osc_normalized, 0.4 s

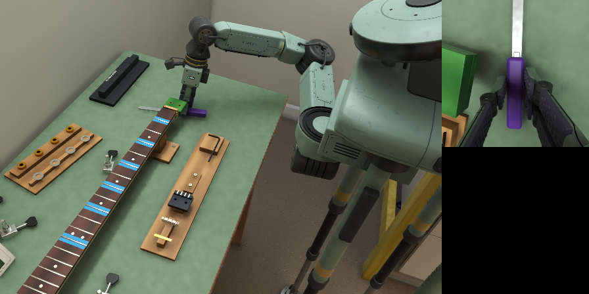R 647 -113 936, 9 21 -97, 31 -93 -18, 23. Base. Camera 235 775 1750, 21 -67 -71, -92 -38 9

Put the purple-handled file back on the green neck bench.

[-0.002, 0.002, 0.003, 0.000, 0.000, 0.000, 0.36, 0.000, 0.000, 0.000]
